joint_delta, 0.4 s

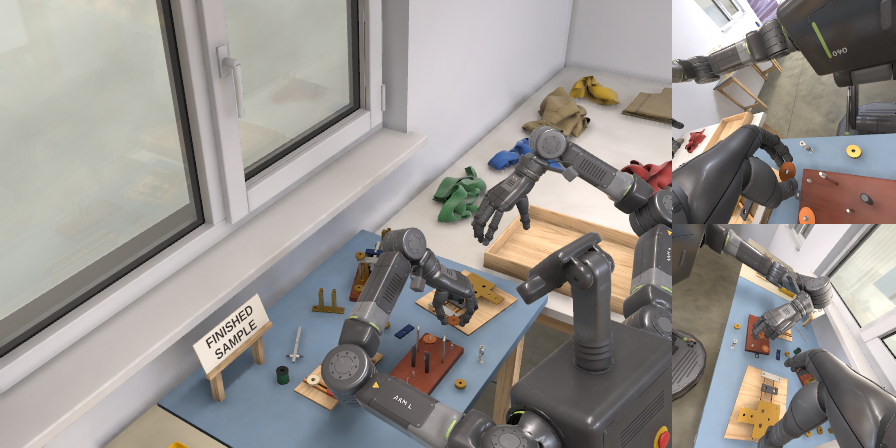R joints 131 62 -85 93 129 -90 -33, 448 -266 222, 0 0 -100, 26 96 0, 96, tips 15 -12 123, 21 106 124, 4 106 125, -13 107 122, -28 104 102. L joints 100 11 -65 84 118 -92 -53, 419 -61 104, -2 -3 -100, 67 74 -3, 21, tips 15 -27 124, 24 -63 125, 7 -65 125, -10 -43 56, -22 -42 51. Torso joints 160. Base. Camera -361 931 1167, 64 -54 -54, -67 -75 -4

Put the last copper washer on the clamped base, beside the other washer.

R502500501499501499501500t500500500 L450516467529467539473485t501489497i499504499m500506498r500500500l500500500 T499
